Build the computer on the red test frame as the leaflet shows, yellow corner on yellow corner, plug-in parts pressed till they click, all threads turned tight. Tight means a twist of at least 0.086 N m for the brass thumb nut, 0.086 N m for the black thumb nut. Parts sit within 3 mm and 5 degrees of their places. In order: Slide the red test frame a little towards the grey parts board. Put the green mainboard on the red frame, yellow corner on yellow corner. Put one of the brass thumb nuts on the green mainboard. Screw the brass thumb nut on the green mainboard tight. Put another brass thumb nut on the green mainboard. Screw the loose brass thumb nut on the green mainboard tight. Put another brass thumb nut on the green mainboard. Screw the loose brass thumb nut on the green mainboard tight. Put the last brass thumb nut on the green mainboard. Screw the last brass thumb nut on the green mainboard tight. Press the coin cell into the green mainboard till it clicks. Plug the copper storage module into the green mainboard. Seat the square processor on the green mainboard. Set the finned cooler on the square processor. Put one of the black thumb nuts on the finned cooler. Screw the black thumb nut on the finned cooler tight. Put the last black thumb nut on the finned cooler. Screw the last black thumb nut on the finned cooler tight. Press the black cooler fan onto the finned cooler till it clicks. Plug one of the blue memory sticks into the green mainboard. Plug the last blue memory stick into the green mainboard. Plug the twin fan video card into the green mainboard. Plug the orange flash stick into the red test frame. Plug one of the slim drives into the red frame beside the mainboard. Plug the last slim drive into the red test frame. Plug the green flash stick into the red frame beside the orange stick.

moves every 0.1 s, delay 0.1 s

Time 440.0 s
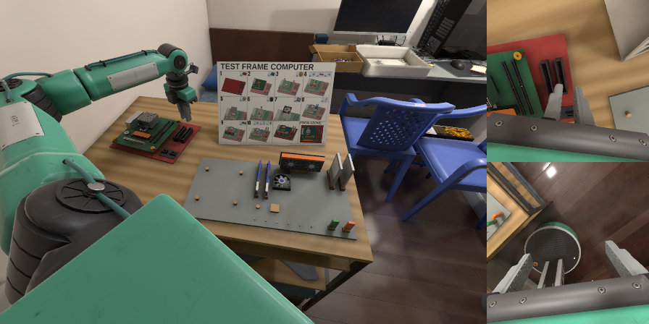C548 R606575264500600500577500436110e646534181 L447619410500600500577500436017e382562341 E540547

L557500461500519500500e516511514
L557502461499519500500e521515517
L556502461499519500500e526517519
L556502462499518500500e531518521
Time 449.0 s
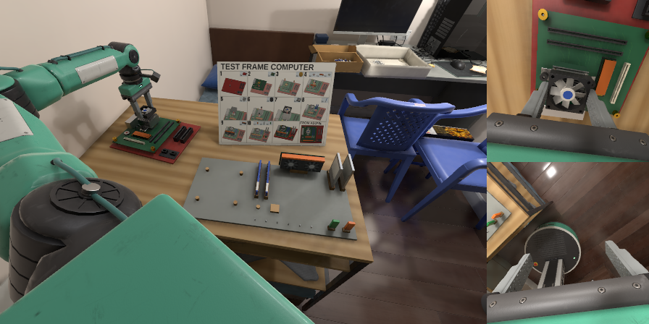C548 R606576264500600500577500436110e646534181 L401621426500600501467501406057e377556336 E540547

hold
L500499499500501500500
L500501499
L501503499
L501504499
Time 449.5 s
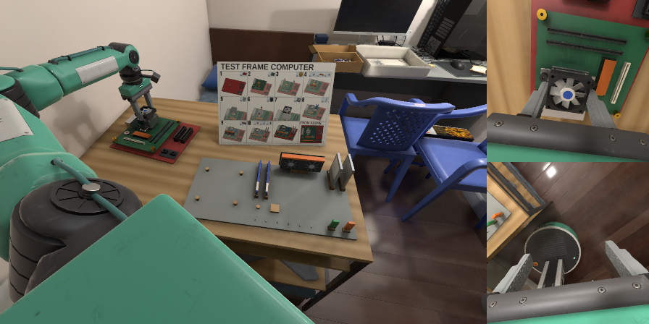C548 R606576264500600500577500436110e646534181 L401622426500600501466501406057e377557336 E540547

L500504499
L500504499
L500504498
L500504498
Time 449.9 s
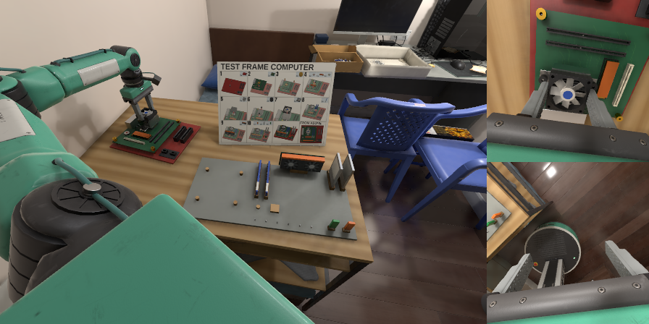C548 R606576264500600500577500436110e646534181 L401624426500600501466501406057e378557336 E540547

hold
L500500499
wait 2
L500503499
L500506499
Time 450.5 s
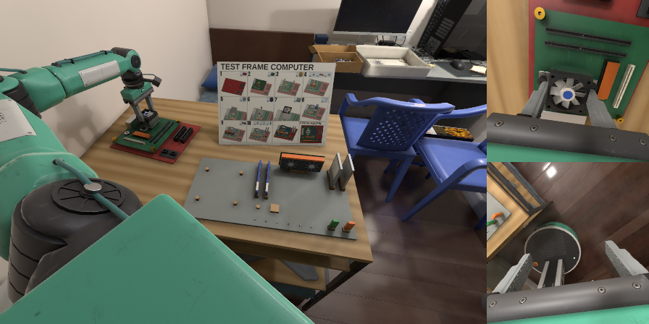C548 R606576264500600500577500436110e646534181 L401625427500600500466501406057e378557337 E540547

L500508499500500500500
L500510499
L500511499
hold
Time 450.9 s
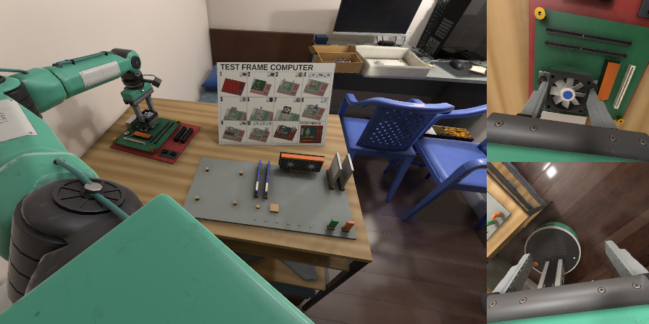C547 R606576264500600500577500436110e646535182 L401626427501600501466501406057e378557337 E540547

L500507499
L500503499
L500499499
L500496499
L500495499
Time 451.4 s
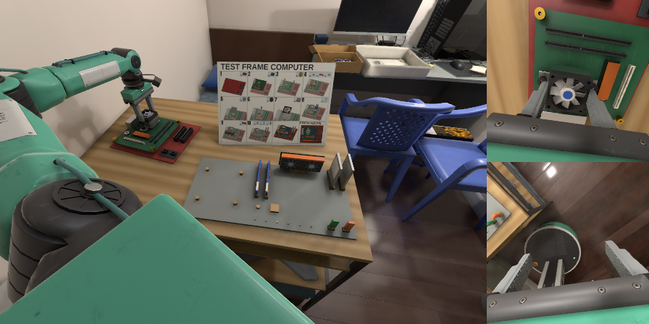C547 R606576264500600500577500436110e646534182 L401625427501600500466501406057e378557337 E540547

hold
hold
L500497499500500500510
L500498499
hold
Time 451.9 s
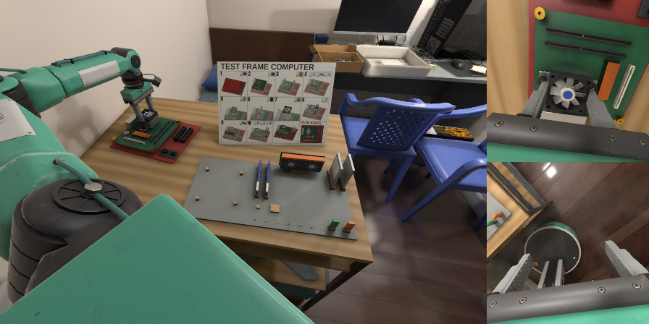C548 R606575264500600500577500436110e646534181 L401625426501600500466501406058e378557336 E540547

hold
hold
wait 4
L499498498
hold
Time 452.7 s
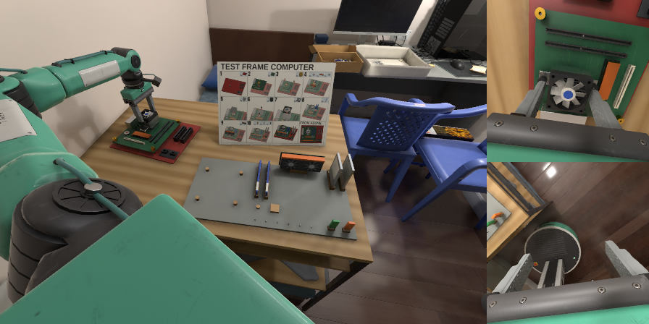C548 R606576264500600500577500436110e646534181 L401625427501600500466500406067e378557336 E540547

hold
hold
L500491498
L502483497
L509482493501496500500
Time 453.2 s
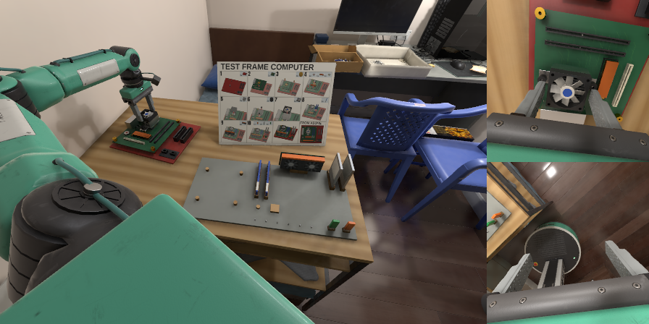C548 R606576264500600500577500436110e646534181 L401623426501600500466500406067e378557336 E540547

L519487488501491500500
L532491479500485500500
L543493472500480500500
L551495467500477500500
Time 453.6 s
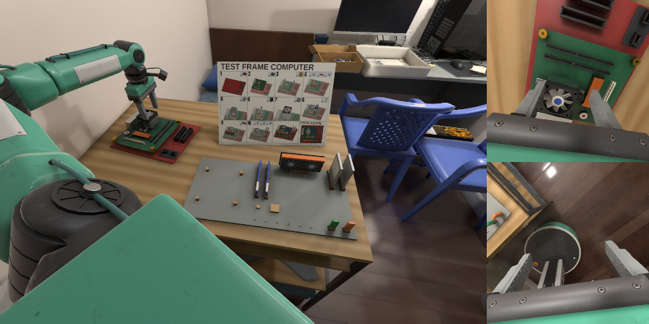C548 R606576264500600500577500436110e646534181 L411618420500600501482501402067e376554334 E540547

L554496465500475499500
L555498464500474499500
L556499465500474499500
L557500464499474499500
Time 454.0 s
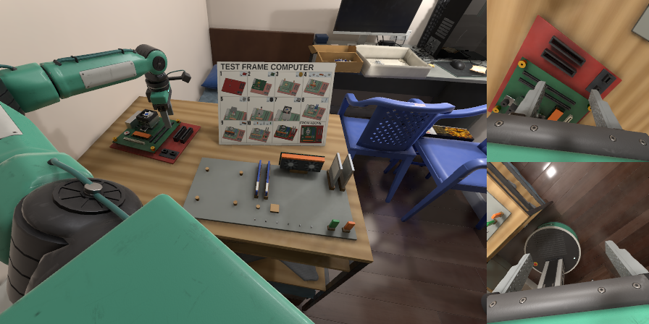C548 R606576264500600500577500436110e646534182 L433618406500600502518502402067e374553332 E540547

L556500464499474499500
L556501464500475499500
L556501465500475500500
L556502465499474500500
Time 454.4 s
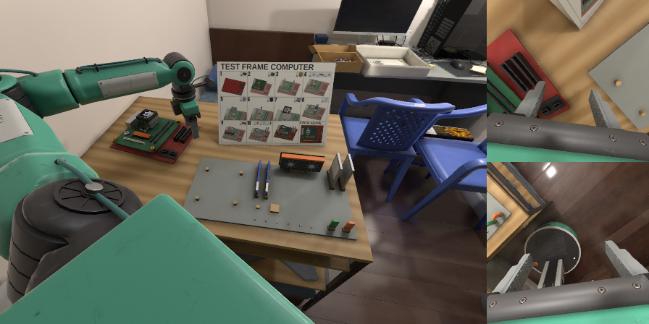C548 R606576264500600500577500436110e646534182 L456618392500600502552501415067e378557337 E540547

L556502465499474499500e527521525
L555503464500474499500e531521525
L555503465500474500500e537523527
L555505464500474500500e541524527
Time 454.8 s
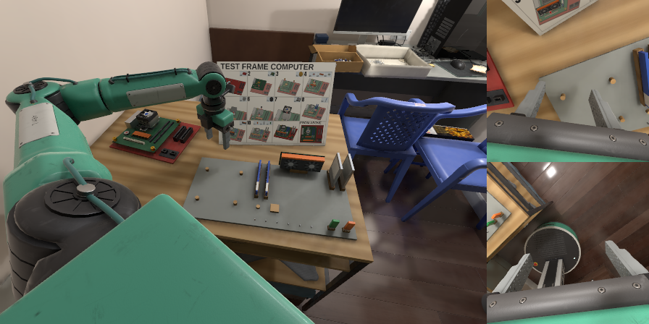C548 R606575264500600500577500436110e646534181 L479619378500600501580501440067e389566347 E540547

L555505465500475499500
L552506466500476499500
L547507470499478499500
L535508477499483500500
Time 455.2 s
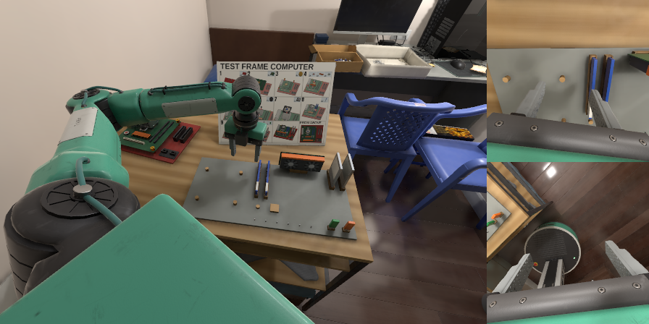C548 R606575264500600500577500436110e646534181 L501622364500600501596501471067e406576357 E540547

L523508484500488500500
L511505491
hold
hold
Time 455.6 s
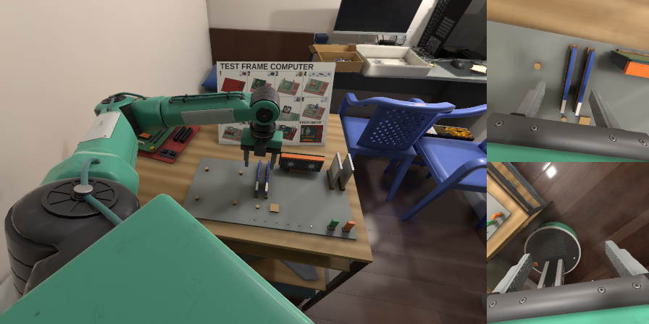C548 R606575264500600500577500436110e645534181 L510625358500600500599501486067e418582361 E540547

hold
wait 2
L499500500
L499500501
hold
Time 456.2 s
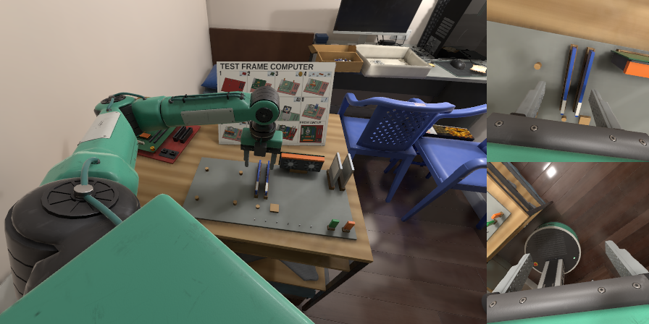C548 R606575264500600500577500436110e645534181 L510625359500600500599500485067e418582361 E540547

hold
hold
L499503497500499500460
L499506495500499499460
L499510494500499499460
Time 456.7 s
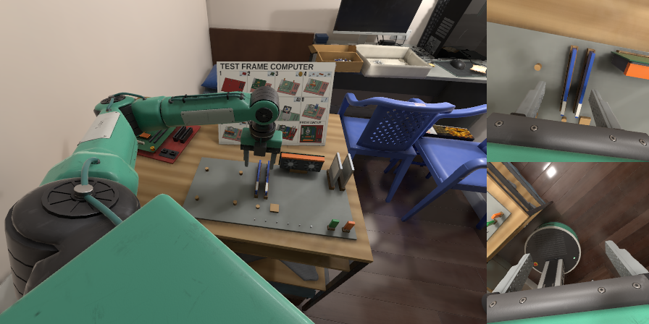C548 R606575264500600500577500436110e645534181 L510625359500600500599500486067e417582361 E540547

L499512494499499500469
L500515495
L500516498500500500500
L500514499
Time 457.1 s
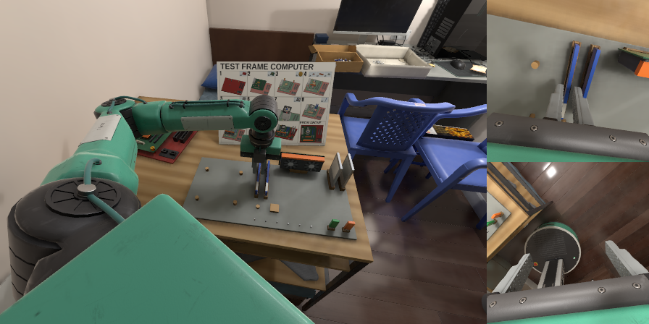C548 R606575264500600500577500436110e646534181 L510631357500600499599500487014e417584360 E540547

L499510499
L499506499
L499504499
hold
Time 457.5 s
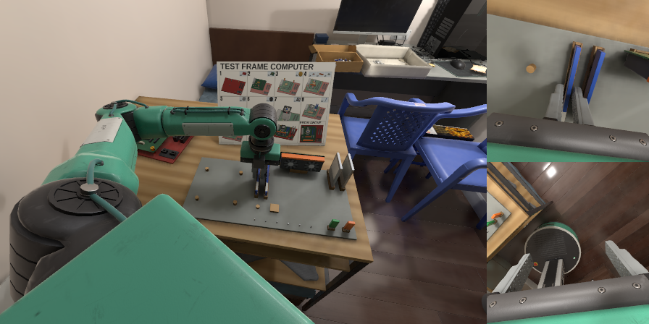C548 R606575264500600500577500436110e645534181 L510636357500600500599500487014e417586359 E540547

L500500499
hold
hold
L499499499500500500486
hold
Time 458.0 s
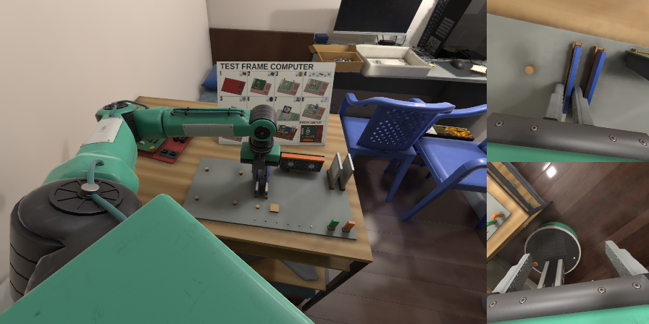C548 R606575264500600500577500436110e645534181 L510636357500600500599500487014e417586359 E540547

hold
hold
hold
hold
L499491499
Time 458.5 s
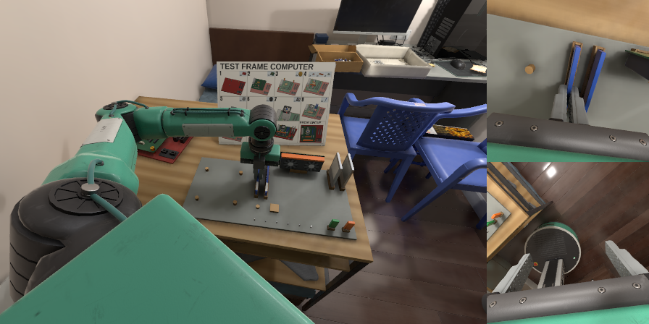C548 R606575264500600500577500436110e645534181 L510636357500600499599500487005e416586359 E540547

L499483500
L494481503
L486484508
L473487516500502500500e474481494
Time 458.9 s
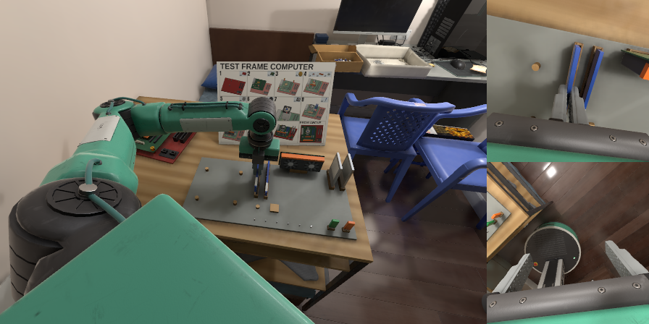C548 R606575264500600500577500436110e645534181 L508631358500600500599500487005e416584360 E540547

L462489523
L453491528500502500500
L448492531500503500500
L446493533501503500500
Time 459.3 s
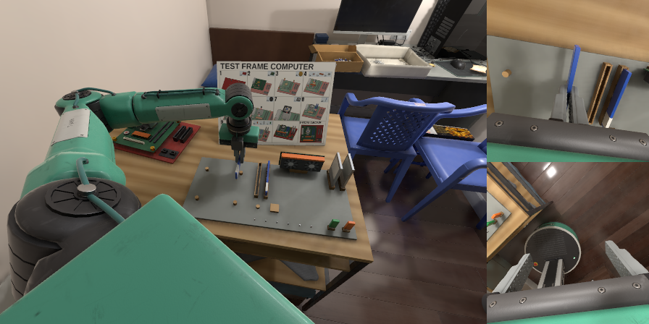C548 R606575264500600500577500436110e646534181 L492626368500600499599500484005e402575355 E540547

L446493532501503500500
L446494533500503500500
L446495532500503500500
L446496532501503501500
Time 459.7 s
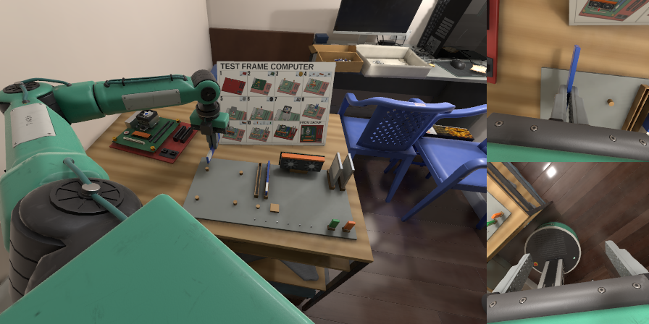C548 R606575264500600500577500436110e646534181 L469624382501600499598499479005e386565344 E540547

L446496532501503501500
L447496532500502500500
L446497533500502500500
L446498533501503500500
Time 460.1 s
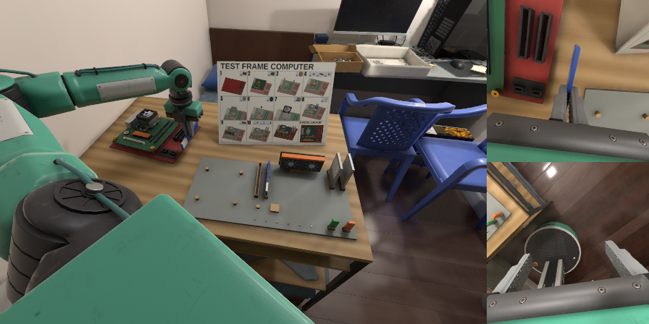C548 R606575264500600500577500436110e646534181 L447623396501600500597499476005e377556336 E540547

L446499532501503501500
L447499531501503501500
L449501530
L458503525501502500500
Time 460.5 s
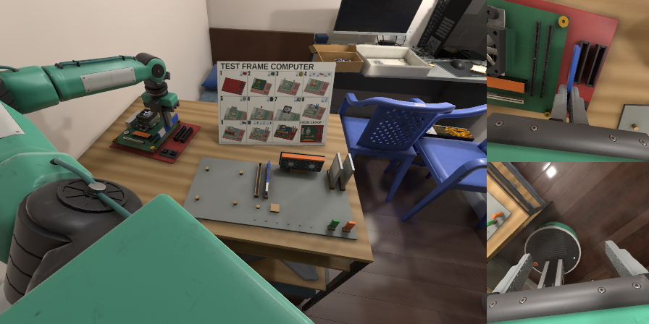C548 R606575264500600500577500436110e646534181 L425623410501600500596499471005e374553332 E540547

L469505518500502500500
L482509510
L493511503
L498507499501500501500
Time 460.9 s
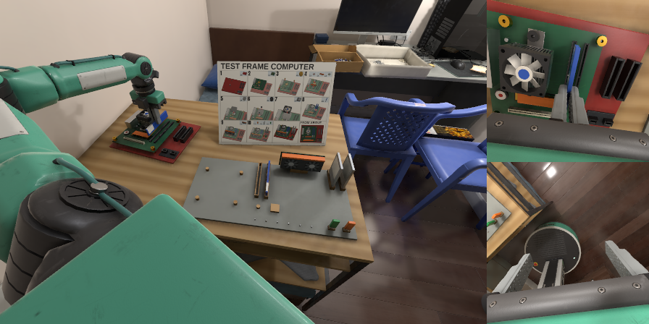C548 R606575264500600500577500436110e646534181 L413628417501600500595499469005e375554333 E540547

L500502498
hold
hold
L500498499
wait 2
L501497498
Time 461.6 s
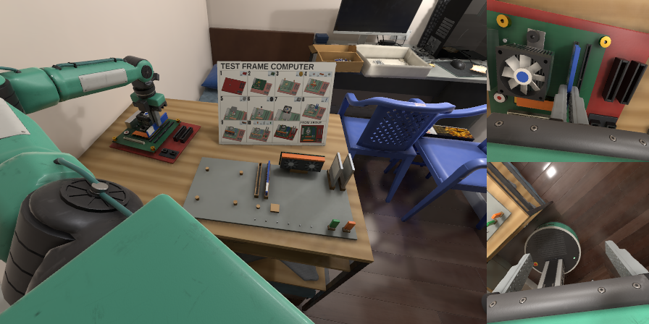C548 R606575264500600500577500436110e646534181 L413628417500600500595500469005e375553333 E540547

hold
hold
hold
L500500499
L499501499500501500500
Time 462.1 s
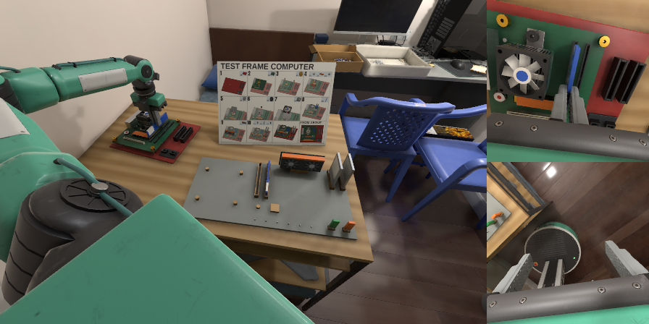C548 R606575264500600500577500436110e646534181 L413628416500600500595500469005e375553333 E540547

L499503499
L500503499
L501504499
L500504499
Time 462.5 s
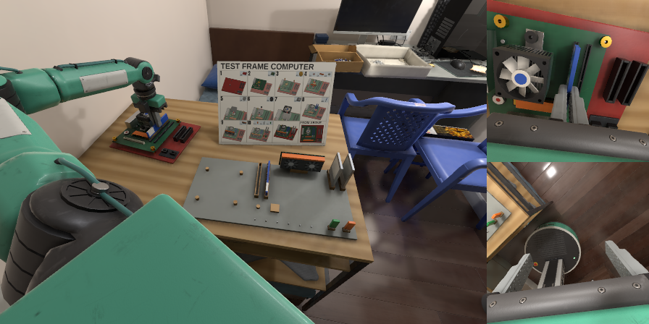C548 R606575264500600500577500436110e646534181 L413630417500600500595500469005e375554333 E540547

L500504499
L500503498
L500503499
L500497500
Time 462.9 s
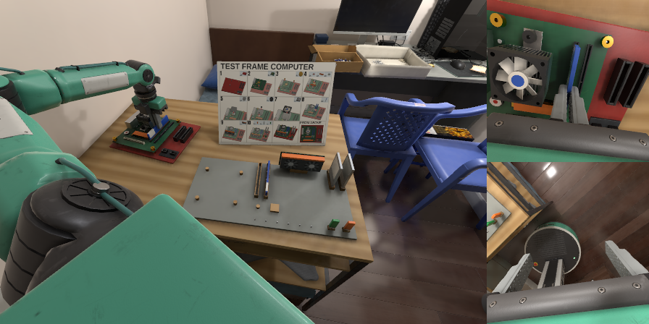C547 R606575264500600500577500436110e646534182 L413632417500600500595500469005e375554334 E540547

hold
hold
L500498499
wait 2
L500499499
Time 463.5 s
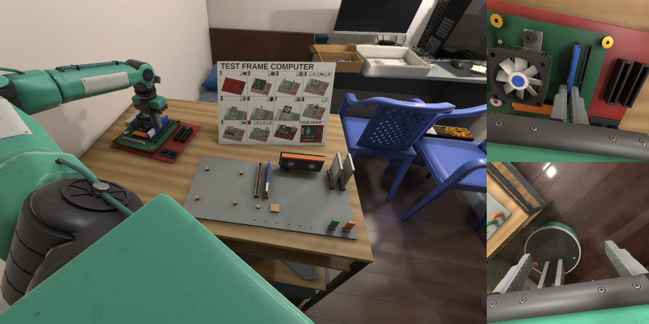C548 R606575264500600500577500436110e646534181 L413631417500600500595500469005e375554334 E540547

L500500499
L500501499
L500502499
L500502499
hold
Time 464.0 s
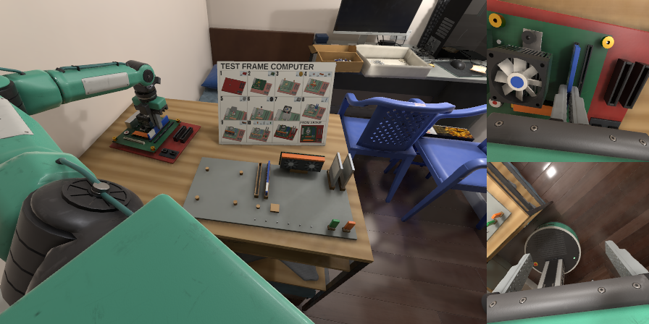C547 R606575264500600500577500436110e646534182 L413632417500600500595500469005e375554334 E540547

hold
L500503499
L500505499
L500508499
L500510499
hold
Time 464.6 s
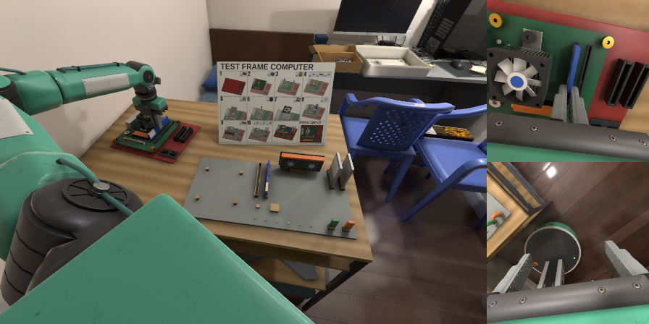C547 R606575264500600500577500436110e646534182 L413632417500600501595500469005e375554335 E540547

hold
L500507499
L500503499
L500500499
L500497499
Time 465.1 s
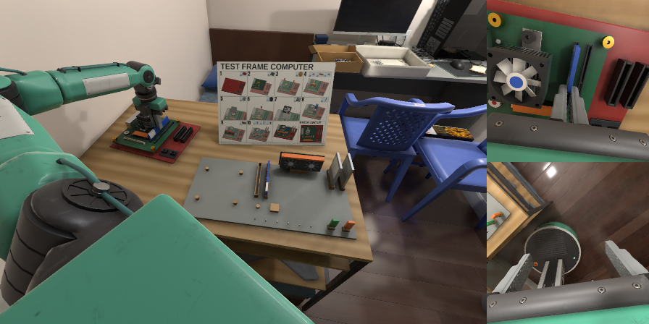C547 R606575264500600500577500436110e646534182 L413632417500600500595500469005e376555334 E540547

L500496499
hold
hold
L500497499501500500510
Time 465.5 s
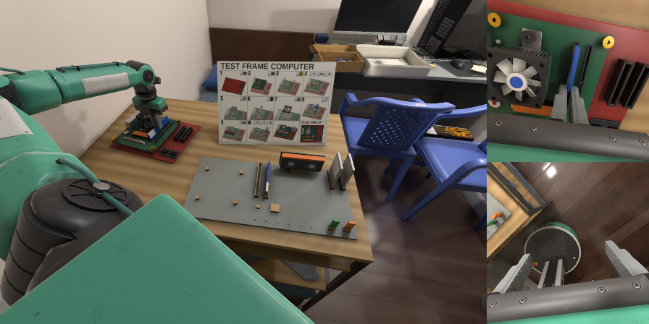C548 R606575264500600500577500436110e646534181 L413632416500600500595500469005e376554334 E540547

L500498499501500500506
hold
hold
hold
hold
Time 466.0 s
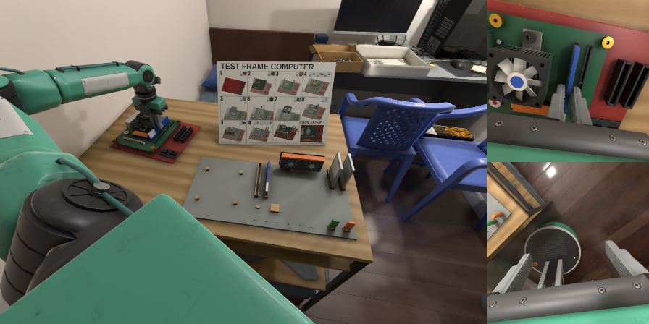C548 R606575264500600500577500436110e646534181 L413632417500600501595500469011e375554334 E540547

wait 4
L500499498
hold
L500499499
hold
L500499499
L500494498500500500503
L500485498
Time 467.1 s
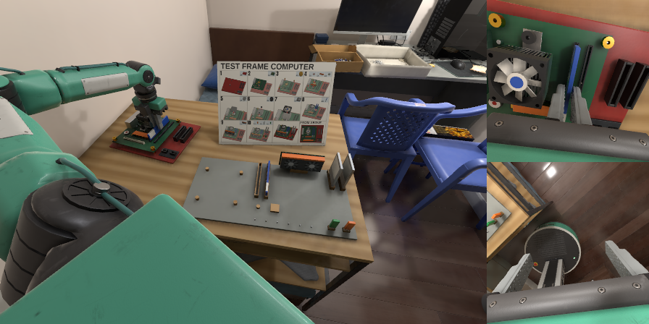C548 R606575264500600500577500436110e646534181 L413632417500600501595500469011e375554334 E540547

L504480496
L512481492
L525486485500499500500
L540489477500498500500
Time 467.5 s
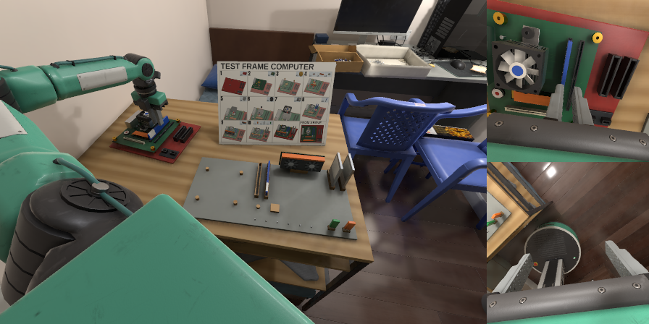C548 R606575264500600500577500436110e646534181 L418625414500600501595500469014e374552332 E540547

L551491470500498500500
L557492467500497499500
L559494466499497499500
L559495465499497500500
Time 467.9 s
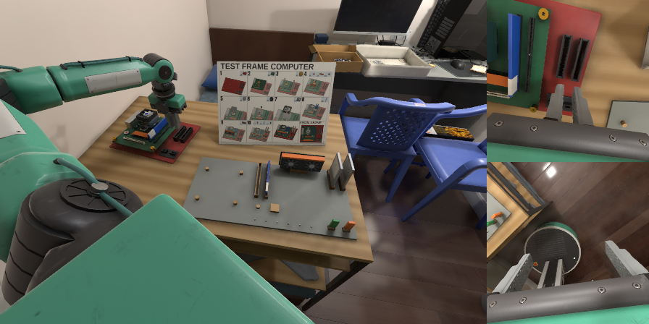C548 R606575264500600500577500436110e646534182 L437622403501600501596500473014e375553333 E540547

L560496465500497500500
L559497465500497499500
L559497465499498499500
L559498465499498500500
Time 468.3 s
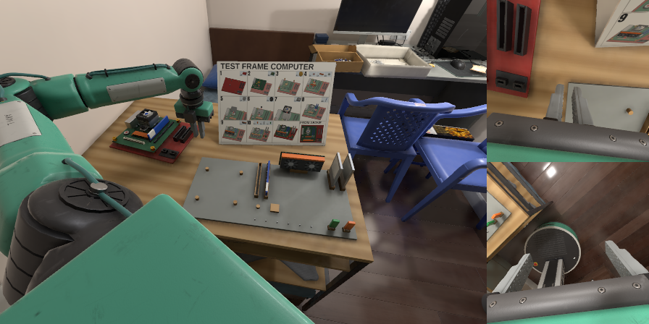C548 R606575264500600500577500436110e646534182 L462621389500600501597500477014e380560340 E540547

L560499465500497500500e536527528
L560500465500497500500
L559499466500497499500
L559501465499497499500
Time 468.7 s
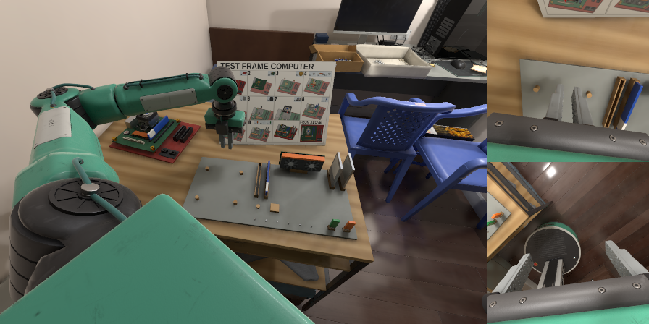C548 R606575264500600500577500436110e646534181 L487621374500600500598500480014e394571351 E540547

L557502466500497500500
L555504467500498500500
L546506473500498500500
L533507480
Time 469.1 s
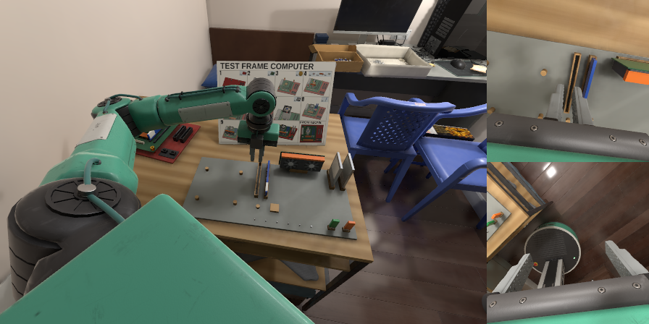C548 R606575264500600500577500436110e645534181 L510622361500600500599500484014e416583360 E540547

L518506488500499499500
L507503494
hold
hold
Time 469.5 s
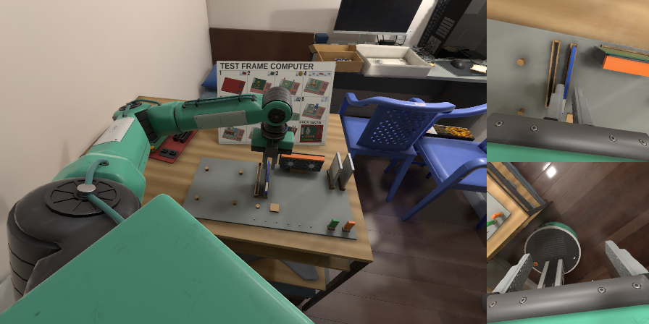C548 R606575264500600500577500436110e645534181 L517624357500600500599500486014e426587362 E540547

hold
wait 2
L499499500
L499499501
hold
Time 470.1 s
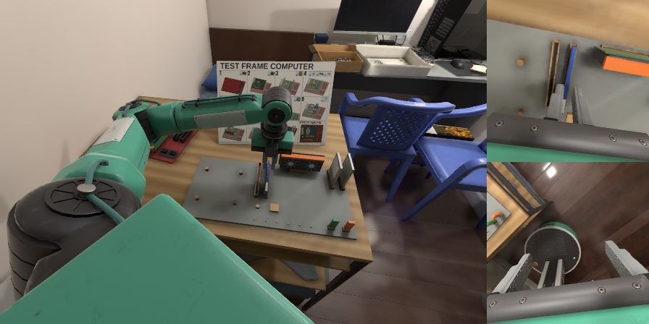C548 R606575264500600500577500436110e645534181 L517624357501600500599499486014e426587362 E540547

hold
hold
L499508495
L499517493500499500500
L499521494
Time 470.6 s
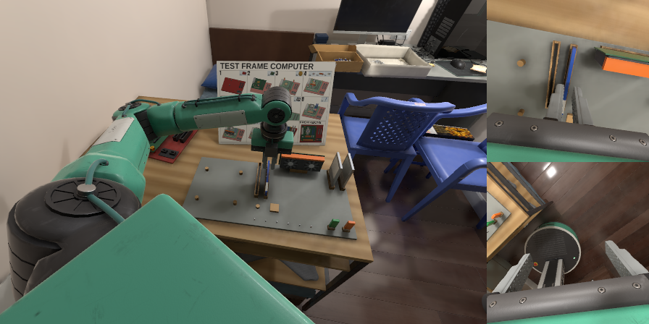C548 R606575264500600500577500436110e645534181 L517625357501600500599499486014e425588362 E540547

L499519497
L499515499
L499511499
L500506499
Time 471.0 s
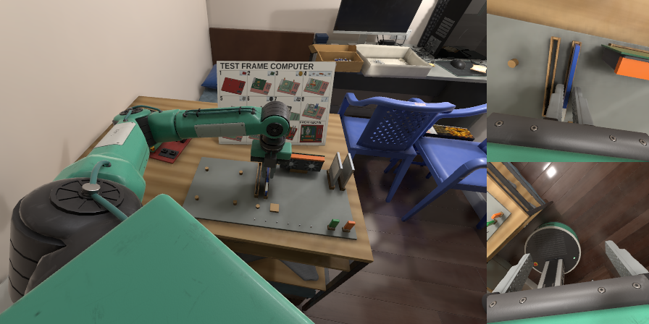C548 R606575264500600500577500436110e645534181 L517634355500600500599500487014e425591361 E540547

L500504499
hold
hold
hold
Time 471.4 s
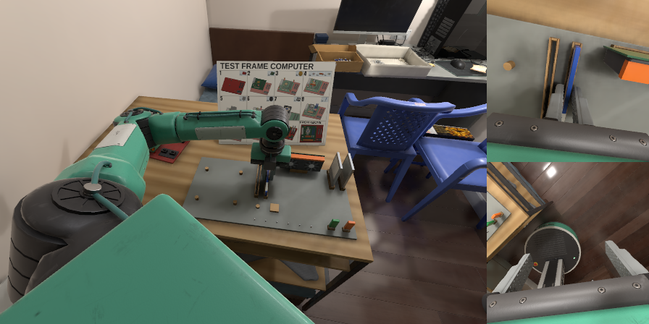C548 R606575264500600500577500436110e645534181 L517636356500600500599499487014e424592360 E540547

L499499499500500500486
hold
hold
hold
